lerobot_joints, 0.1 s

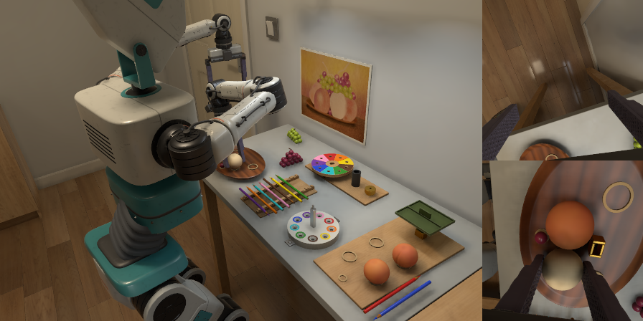R joints 95 -11 -102 77 -80 94 7, 375 65 40, -5 -25 -97, 98 -18 0, 54. L joints 109 35 -103 53 -77 99 -95, 589 340 195, 0 0 -100, 93 -36 0, 128. Torso joints 299. Base. Camera -291 -864 702, 52 69 -50, 76 -64 -9
{"right_j1.pos": 95.2, "right_j2.pos": -11.0, "right_j3.pos": -101.9, "right_j4.pos": 76.8, "right_j5.pos": -80.0, "right_j6.pos": 93.5, "right_j7.pos": 6.6, "right_grip.pos": 42, "left_j1.pos": 109.2, "left_j2.pos": 35.4, "left_j3.pos": -102.5, "left_j4.pos": 52.7, "left_j5.pos": -76.9, "left_j6.pos": 98.6, "left_j7.pos": -94.5, "left_grip.pos": 100, "t1.pos": 298.6, "forward.pos": 0.0, "left.pos": 0.0, "turn_left.pos": 0.0}

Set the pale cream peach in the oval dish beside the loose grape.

{"right_j1.pos": 95.2, "right_j2.pos": -11.0, "right_j3.pos": -101.9, "right_j4.pos": 76.8, "right_j5.pos": -79.9, "right_j6.pos": 93.6, "right_j7.pos": 6.6, "right_grip.pos": 52, "left_j1.pos": 109.2, "left_j2.pos": 35.5, "left_j3.pos": -102.5, "left_j4.pos": 52.7, "left_j5.pos": -76.9, "left_j6.pos": 98.6, "left_j7.pos": -94.5, "left_grip.pos": 100, "t1.pos": 298.6, "forward.pos": -0.1, "left.pos": 0.0, "turn_left.pos": 0.0}
